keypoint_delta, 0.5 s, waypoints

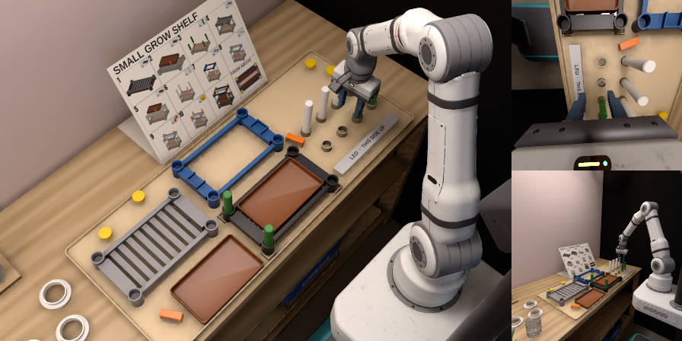R 246 1138 951, -1 100 0, -77 0 64, 40. Base. Camera 1286, 0 83 55, 100 0 0

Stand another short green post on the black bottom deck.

R546527574500499501500499501
